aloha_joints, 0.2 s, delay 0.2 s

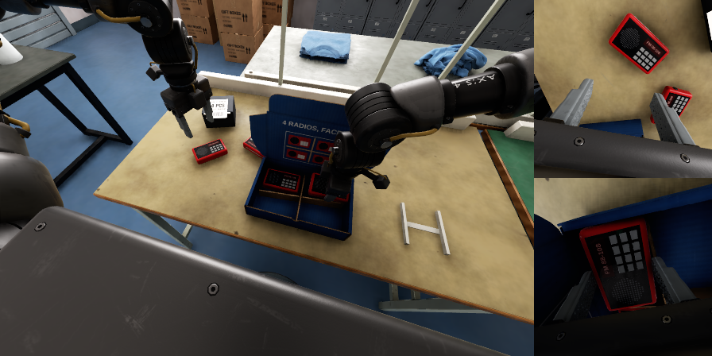R joints 106 8 -113 119 -68 -7 109, 455 -73 66, 21 1 -98, -98 -1 -21, 70. L joints 125 44 -122 114 -74 20 46, 480 331 172, 0 -1 -100, 94 -34 0, 72. Torso joints 644. Base. Head 17 56. Camera 119 20 547, 53 16 -83, 29 -96 0
[2.184, 0.765, -2.135, 1.984, -1.289, 0.352, 0.801, 0.65, 1.856, 0.132, -1.965, 2.082, -1.192, -0.123, 1.903, 0.63, 0.644, 0.000, 0.000, 0.000, 0.291, 0.978]

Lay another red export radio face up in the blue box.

[2.184, 0.766, -2.135, 1.984, -1.289, 0.352, 0.801, 0.65, 1.824, 0.141, -1.967, 2.007, -1.176, -0.056, 1.823, 0.57, 0.644, 0.000, 0.000, 0.000, 0.290, 0.978]
